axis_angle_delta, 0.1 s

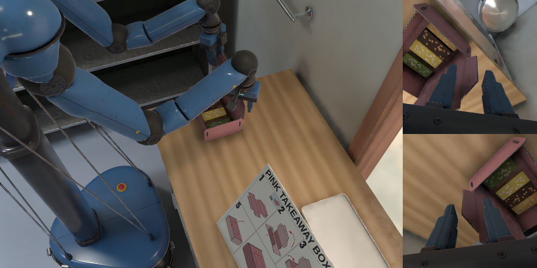R 570 -136 170, 8 11 -99, -79 61 0, 40. L 574 98 170, 8 -12 -99, 82 57 0, 39. Base. Camera 187 -842 1178, 18 53 -83, 93 -36 -3

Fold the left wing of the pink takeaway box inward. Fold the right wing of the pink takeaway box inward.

right position: 0.0 0.0 0.0; gripper: 0.0
left position: 0.0 0.0 0.0; gripper: 0.0
base: 0.0 0.0 0.0
